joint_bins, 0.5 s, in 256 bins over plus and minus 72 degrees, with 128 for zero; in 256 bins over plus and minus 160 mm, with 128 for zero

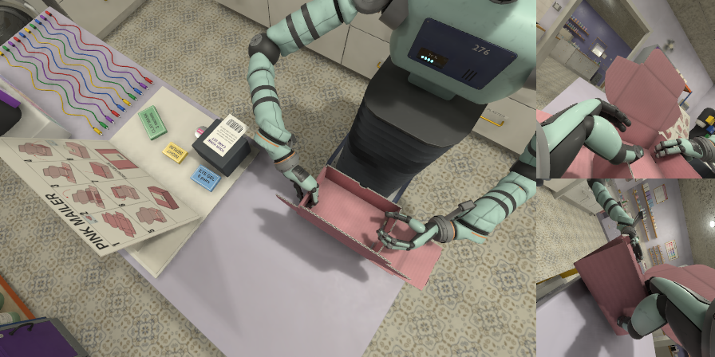R joints 49 52 -40 101 105 -53 -44, 531 -101 880, 38 26 -89, -2 96 27, 5, tips 7 32 101, 18 49 105, 5 51 105. L joints 9 23 -10 116 85 -34 46, 476 92 925, 14 -99 -3, -99 -14 -7, 34, tips 12 -16 105, 17 -63 105, 4 -62 105. Torso joints 211. Base. Camera 698 -23 1591, -21 -26 -94, -61 79 -9

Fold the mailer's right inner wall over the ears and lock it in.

134 130 121 137 100 126 143 1 125 114 138 129 136 133 127 133 132 128 128 128 128 128 128 128 126 129 128 128 128 128 128 128 128 128 128 128 128 128
